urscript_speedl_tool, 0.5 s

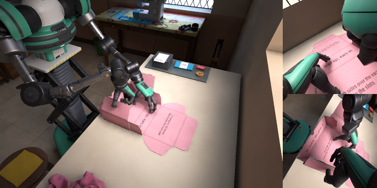R -108 595 576, -29 87 -40, 52 50 69, 13, tips 17 26 109, 18 64 108, 6 43 74, -10 42 66, -21 39 60. L 11 680 662, -10 97 -24, -84 5 54, 96, tips 15 11 122, 24 -104 125, 6 -104 125, -10 -40 67, -21 -39 60. Base. Camera 697, 0 66 75, 100 0 0

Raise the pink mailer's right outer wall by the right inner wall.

speedl(in_tool([-0.012, -0.079, -0.020, -0.57, 0.05, 0.13]), a=5) # right
rq_move(195) # right
set_thumb([-0.002, -0.018, -0.003]) # right
set_index([-0.002, 0.016, 0.000]) # right
set_middle([0.000, 0.000, 0.000]) # right
set_ring([0.002, -0.008, 0.006]) # right
set_little([0.001, 0.001, -0.004]) # right
speedl(in_tool([0.033, 0.027, -0.020, -0.01, 0.00, 0.03]), a=5) # left
rq_move(13) # left
set_thumb([-0.001, -0.003, 0.000]) # left
set_index([0.000, 0.000, 0.000]) # left
set_middle([-0.001, 0.002, -0.001]) # left
set_ring([0.000, 0.000, 0.000]) # left
set_little([0.000, 0.000, 0.000]) # left
set_base([0.000, 0.000, 0.000])
